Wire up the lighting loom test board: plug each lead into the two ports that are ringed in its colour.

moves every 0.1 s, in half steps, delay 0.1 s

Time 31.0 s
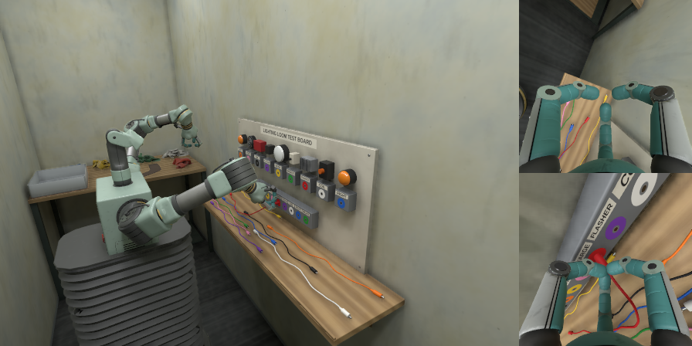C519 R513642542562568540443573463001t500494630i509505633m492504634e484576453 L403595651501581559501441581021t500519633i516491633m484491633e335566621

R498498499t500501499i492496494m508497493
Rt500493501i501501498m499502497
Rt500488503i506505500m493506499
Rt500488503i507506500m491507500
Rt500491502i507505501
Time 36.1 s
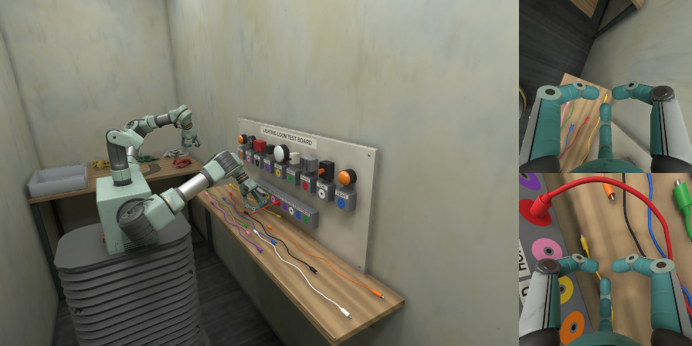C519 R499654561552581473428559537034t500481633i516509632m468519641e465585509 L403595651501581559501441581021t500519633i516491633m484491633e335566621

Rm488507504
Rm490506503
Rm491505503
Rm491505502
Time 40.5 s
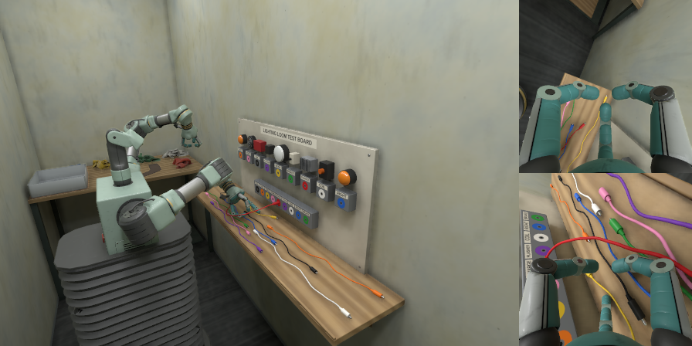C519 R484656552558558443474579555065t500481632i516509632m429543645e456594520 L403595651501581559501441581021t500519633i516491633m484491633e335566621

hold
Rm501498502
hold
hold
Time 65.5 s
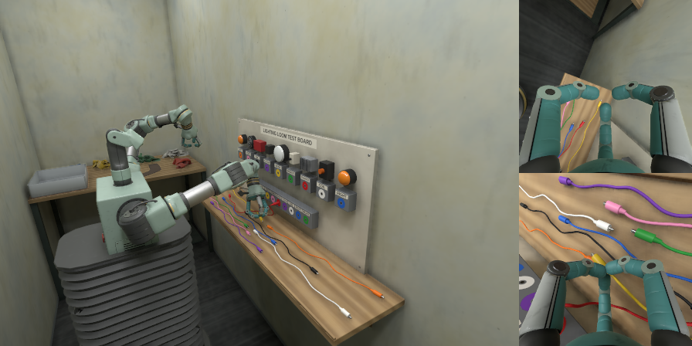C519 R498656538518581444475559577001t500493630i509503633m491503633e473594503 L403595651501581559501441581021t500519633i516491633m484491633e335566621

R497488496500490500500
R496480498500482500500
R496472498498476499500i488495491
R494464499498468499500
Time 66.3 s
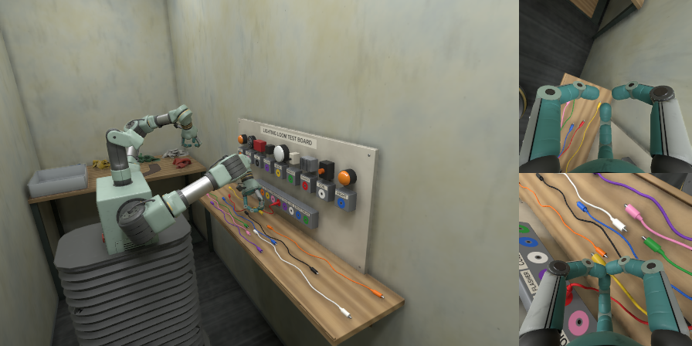C519 R497647538537579452452561563001t500493630i509503633m491503633e473584498 L403595651501581559501441581021t500519633i516491633m484491633e335566621

R494456499496456498500
R496454498497456496500
R494454499497456496500
R493456501499458497500
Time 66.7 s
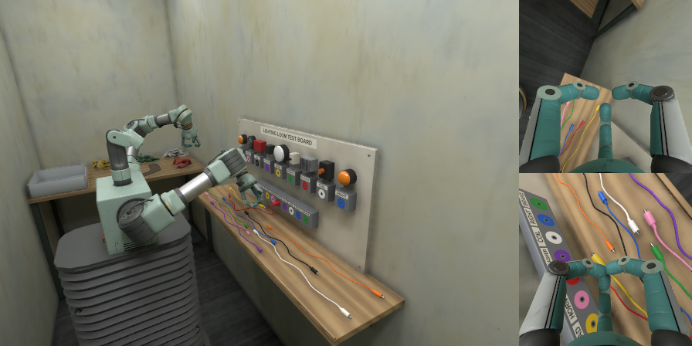C519 R497639539550578462438563547001t500493630i509503633m491503633e473577493 L403595651501581559501441581021t500519633i516491633m484491633e335566621

R492460502499458497500
R489470508499458497500
R485476515499456497500
R481486522499456497500
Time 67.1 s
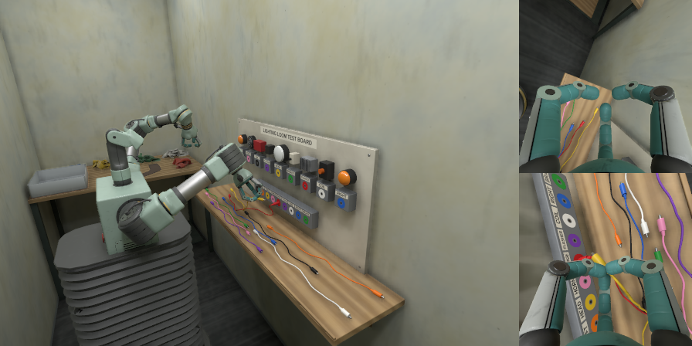C519 R495633541560577476429564529001t500493630i509503633m491503633e473572487 L403595651501581559501441581021t500519633i516491633m484491633e335566621

R478492527499456497500
R476496530499456497500
R475498529499456497500
R476502528500458496500
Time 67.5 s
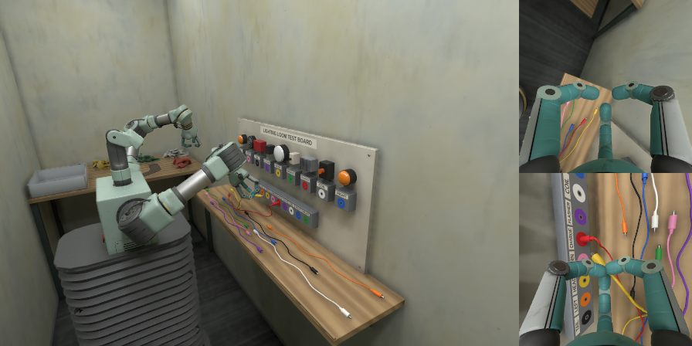C519 R492633547565575493425566508001t500493630i509503633m491503633e474571486 L403595651501581559501441581021t500519633i516491633m484491633e335566621

R478508524500458496500
R482514524500458496500
R486518522501458498500
R497520519501458498500
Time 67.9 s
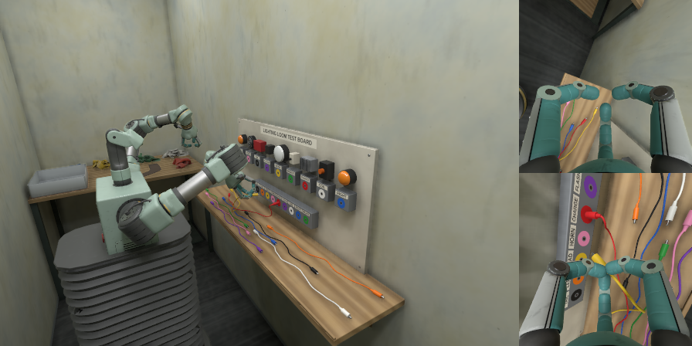C519 R488635553567574510427568488001t500493630i509503633m491503633e476574484 L403595651501581559501441581021t500519633i516491633m484491633e335566621

R505520516501458498500
R519518515502460496500
R527516517502464496500
R532510516502470496500
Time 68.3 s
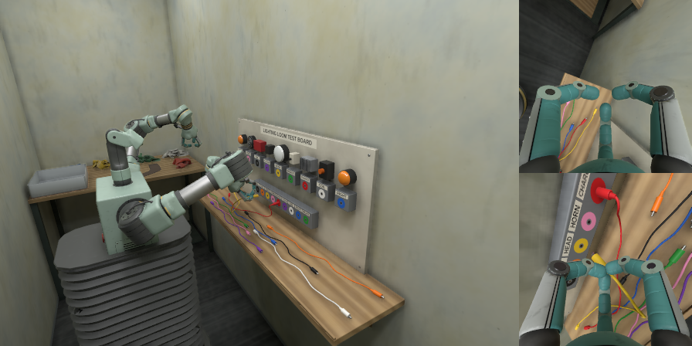C519 R491639557563572527433569471001t500493630i509503633m491503633e481579478 L403595651501581559501441581021t500519633i516491633m484491633e335566621

R531508515501476498500
R524504511
R516502504502492501500
R508500502
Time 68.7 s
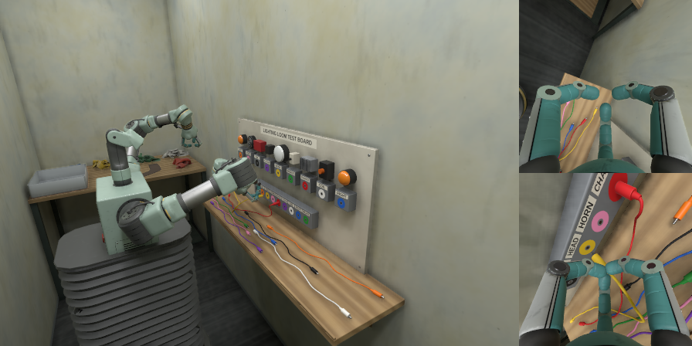C519 R495640559560572534437569465001t500493630i509503633m491503633e483583475 L403595651501581559501441581021t500519633i516491633m484491633e335566621

hold
R501498498501498498500
hold
hold
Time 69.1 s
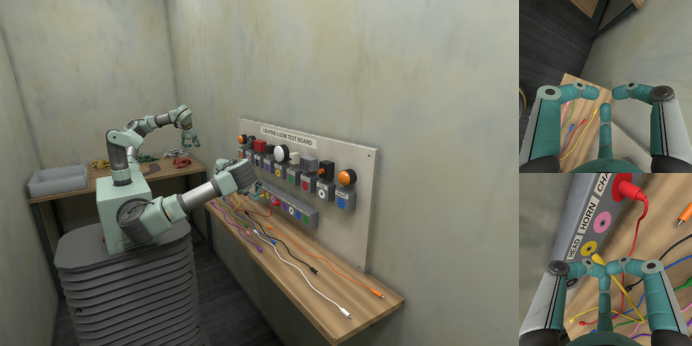C519 R496640560560572535438570464001t500493630i509503633m491503633e484583474 L403595651501581559501441581021t500519633i516491633m484491633e335566621

R499498497
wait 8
R509496500
R516498504501502498500
R517502507
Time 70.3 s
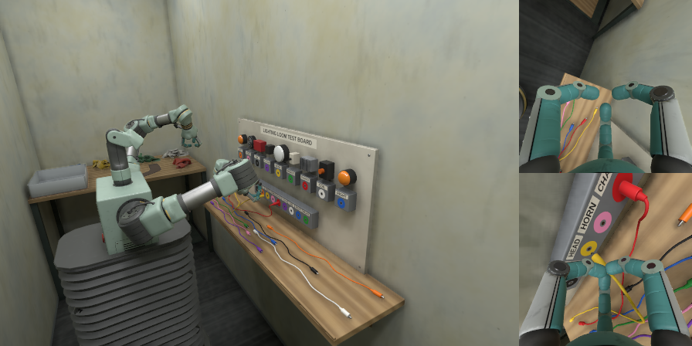C519 R497640560560572535438570464001t500493630i509503633m491503633e484584474 L403595651501581559501441581021t500519633i516491633m484491633e335566621

R509506509501500498500
R504508509
R502508508
R503506506
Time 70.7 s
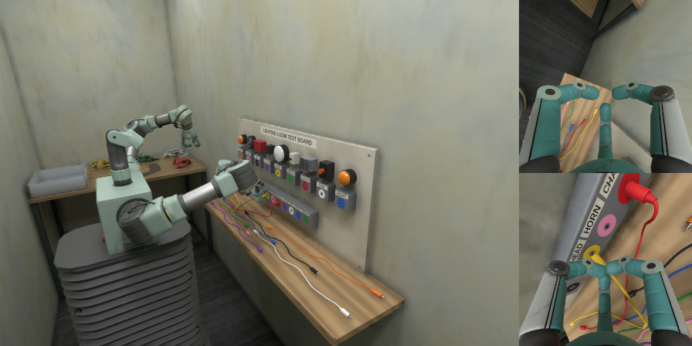C519 R499642562561571535439570464001t500493630i509503633m491503633e484585476 L403595651501581559501441581021t500519633i516491633m484491633e335566621

R505500503
R507496499t500504498
R510492499
hold
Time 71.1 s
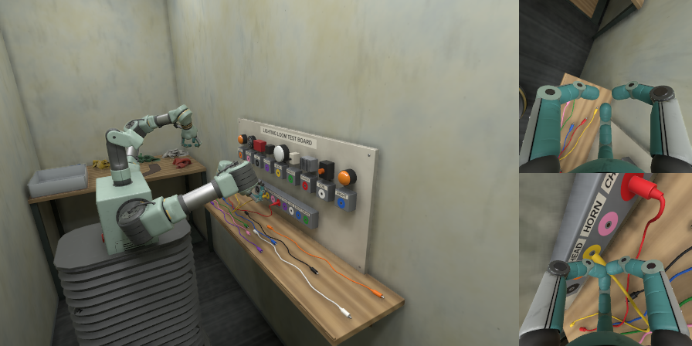C519 R499642563561571535439570464001t500494629i509504633m491504633e484586476 L403595651501581559501441581021t500519633i516491633m484491633e335566621

R507494499m513494491
hold
hold
hold
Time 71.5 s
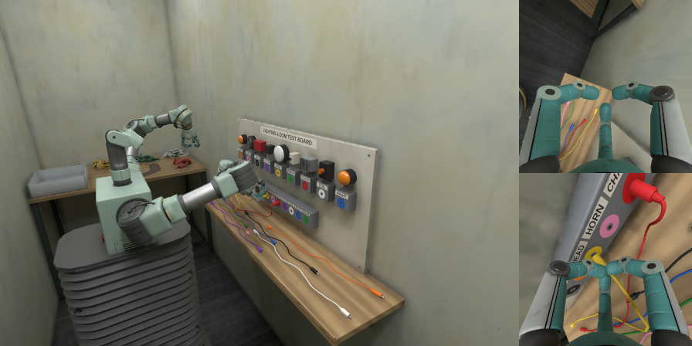C519 R500642563561571535439570464001t500494629i509504633m491504633e484586476 L403595651501581559501441581021t500519633i516491633m484491633e335566621

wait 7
R508496502
R515496506
R520494509
R526494510
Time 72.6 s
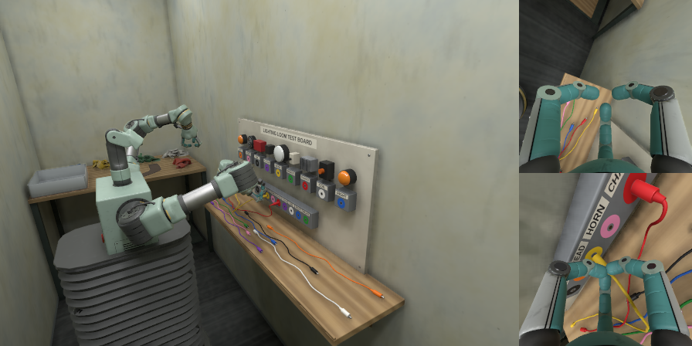C519 R500642563561571535439570464001t500494629i509505633m491505633e484586476 L403595651501581559501441581021t500519633i516491633m484491633e335566621

R526494510
R519496506
R507498499
R497500494
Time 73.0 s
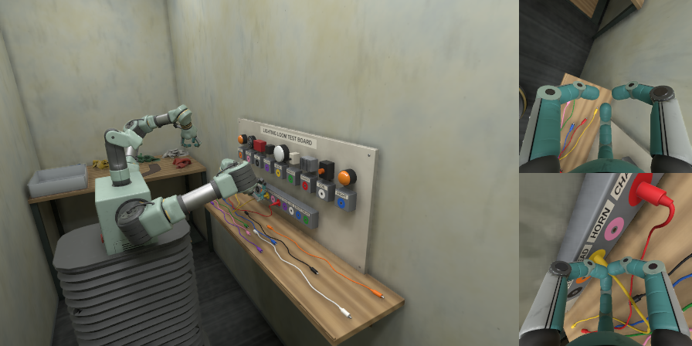C519 R501642564560571535438570464001t500495629i510506632m492506633e484587477 L403595651501581559501441581021t500519633i516491633m484491633e335566621

R495500493
hold
hold
hold
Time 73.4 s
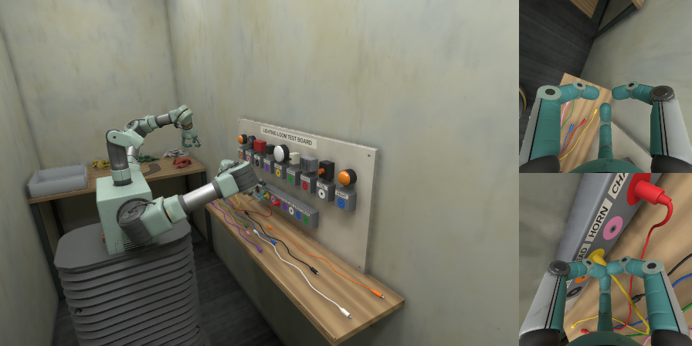C519 R501642564561571536439571464001t500494630i509504633m492504633e484586476 L403595652501581558501442581021t500519633i516491633m484491633e335566621

Rt500503498i489496492m511495491 L501502489500498500500
Rt500497501i496500496m503499496 L509508480500494500500
R497498496t500490503i504504499m495504499 L519522462502492501500
R496496495t500488503i507506500m492506500 L530532446502488501500
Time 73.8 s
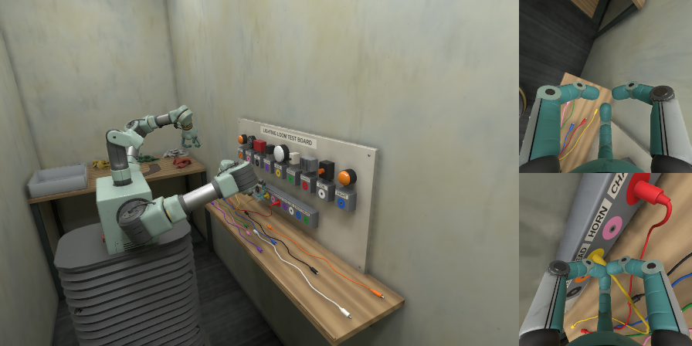C519 R501642564561571535439571464002t500493630i509504632m491504633e484586476 L404596650500581558500442581021t500519633i516491633m484491633e337566621

R490492492t500488503i508507501m491507500 L541544426500484500500
R485488490m494504501 L550552413500480500500
R476480485t500498500i502502500m498501500 L555558405500478500500
R471470477 L557560401500478500500
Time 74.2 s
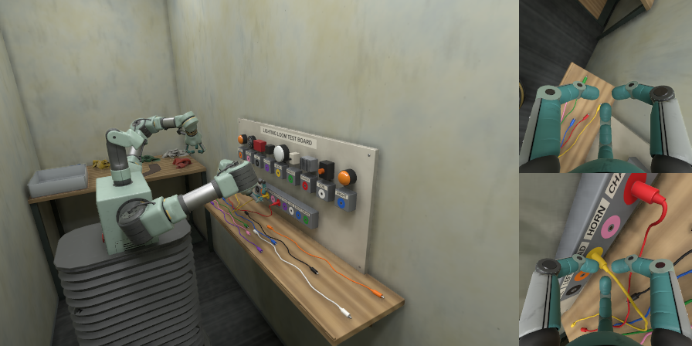C519 R499641563561571536439571464023t500480633i517510633m483510632e484585475 L411605637494581559492441580021t500519633i516491633m484491633e350564621

R471458466500504500500t500501500i500499500 L557560401498478499500e613496482
R475450454500508500500 L556560403498478499500e616500477
R486444435499516502500 L552562405500478500500e617512478
R498440417498522504500 L549564411500480500500e615524481
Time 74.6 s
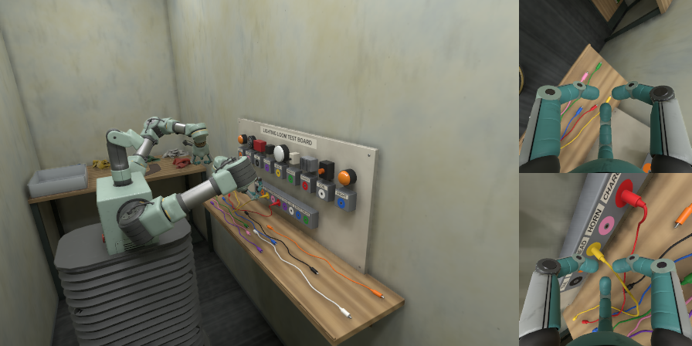C519 R494634557562571534438571466023t500481633i517510633m483509632e482578471 L421616620486581557481441578021t500519633i516491633m484491633e370563617

R513442402498528504500 L543560423500484500500e600524480
R521444393497532505500 L537554438498488499500e582522479
R526448386497534505500 L525538454498492499500
R525452384497534505500 L515526469
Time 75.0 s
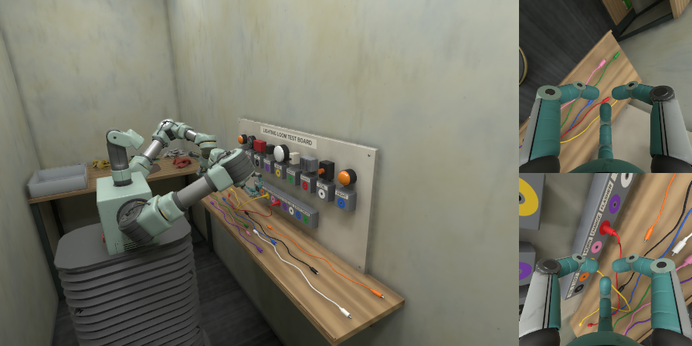C519 R496626542565572524432569475022t500481633i517509633m483509632e481572462 L428626608480580556474441576021t500519633i516491633m484491633e383566614

R528456383500534504500 L506512485
R527460380500534504500 L501504494
R530462379500534504500
R528464379499536506500
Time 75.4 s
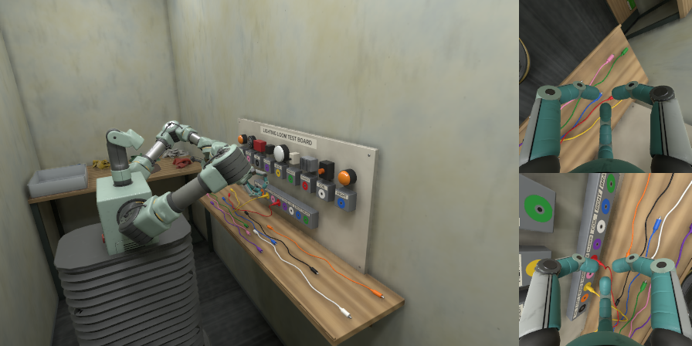C519 R502617518566575509426567492022t500481633i517509633m483509632e478566442 L431630604479581555472441576021t500519633i516491633m484491633e387568613

R528466379499536506500
R528464379500536504500
R530464379500534504500
R530464379500534504500
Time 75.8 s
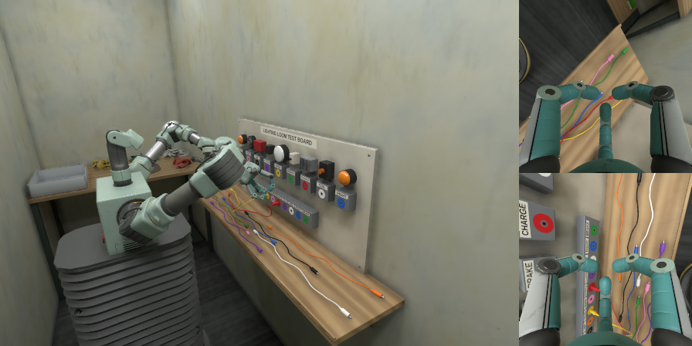C519 R508611496564577495423564508022t500481633i517509633m483509632e474565427 L431630604480581555472441576021t500519633i516491633m484491633e387568613

R529464381500534504500
R529464381500534504500
R528464383500534504500
R528462383500534504500
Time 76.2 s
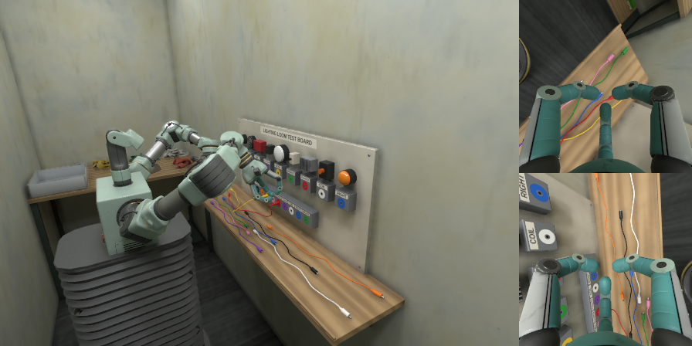C519 R513605474559579482425561524022t500481633i517509633m483509632e468565414 L431629604480581555472441576021t500519633i516491633m484491633e387568613

R526462386501530503500
R526460391501526503500
R522464402501520503500
R519468417499516502500
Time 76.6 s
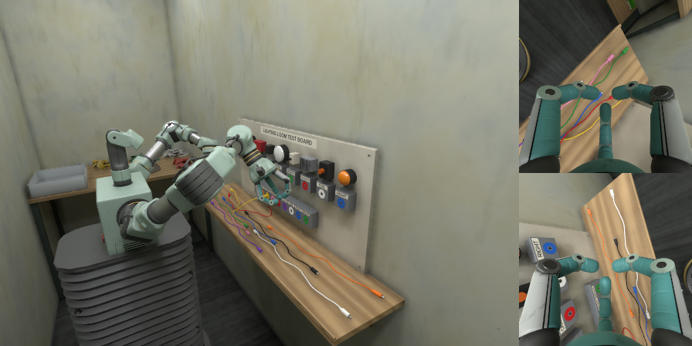C519 R518599454552581473428559538022t500481633i517509633m483509632e462565404 L431629604480581555472441576021t500519633i516491633m484491633e387568613

R512478441
R508484461
R503490481
hold
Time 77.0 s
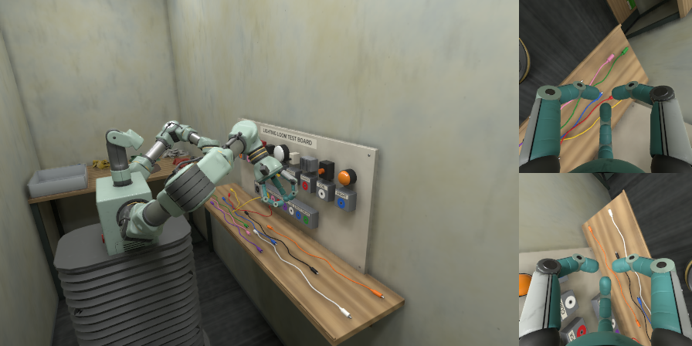C519 R521596443550581470430558541022t500481633i517509633m483509632e459566400 L431629604480581555472441576021t500519633i516491633m484491633e387568613

hold
hold
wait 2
R495496502 L496498503
R494494503
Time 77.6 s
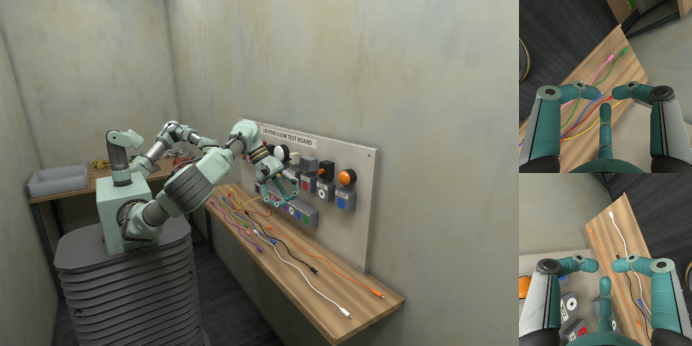C519 R521596443550581470430559541022t500481633i517509633m483509632e459566400 L431629604480581555472441576021t500519633i516491633m484491633e387568613

hold
L496498503
hold
R497498501
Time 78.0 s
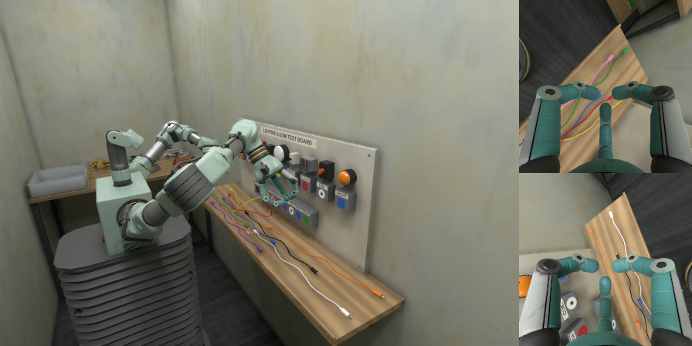C519 R521595443550581470430559541022t500481633i517509633m483509632e459565400 L431629605480581555472441576021t500519633i516491633m484491633e387568614

hold
B500498500
B500491500
B500479500
B500466500
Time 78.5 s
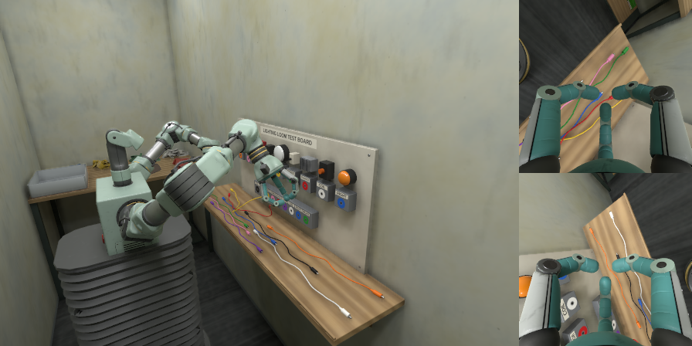C519 R522595442551581470430559541022t500481633i517509633m483509632e461565397 L431630603480581555472442576021t500519633i516491633m484491633e389568611

B500455500
L504496489 B500446499
B500439499
B500435500
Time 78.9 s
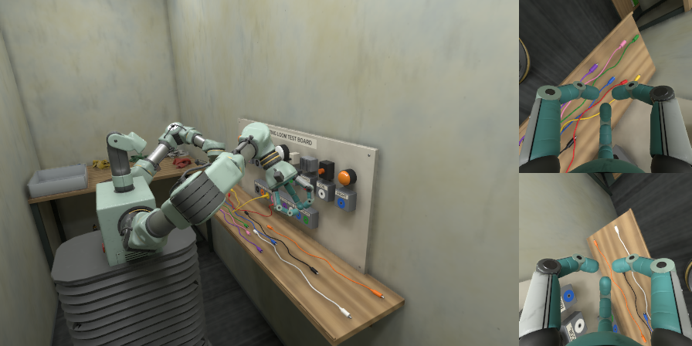C519 R533596421550581470430559541022t500481633i517509633m483509632e471565379 L443630583480581555473441576021t500519633i516491633m484491633e399568592

B500435500
B500436500
B500440499
B500447499
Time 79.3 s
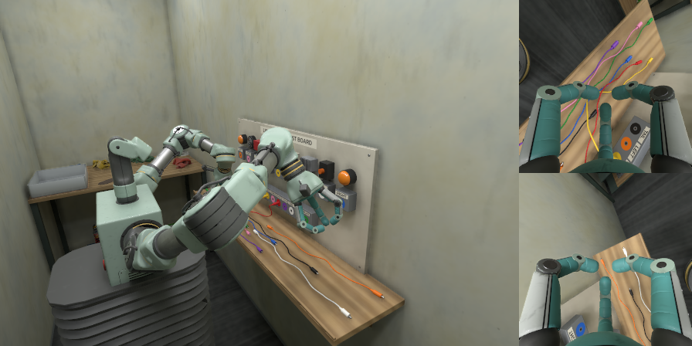C519 R546596398550581470430559541022t500481633i517509633m483509632e483565356 L455630560480581555473441576021t500519633i516491633m484491633e412568569

B500456499
B501467500
B500479500
hold
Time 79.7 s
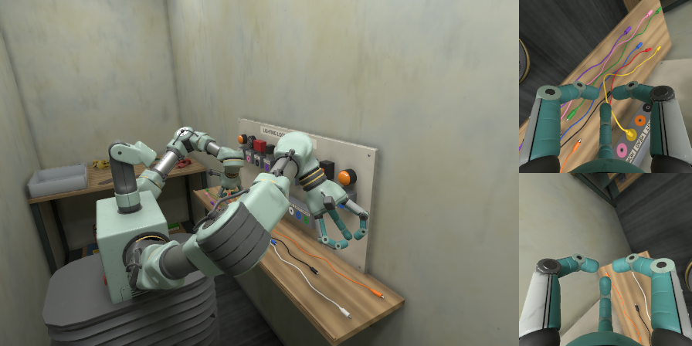C519 R553596385550581470430558541022t500481633i517509633m483509632e491565343 L463629547480581555473441576021t500519633i516491633m484491633e419568557

hold
hold
hold
hold
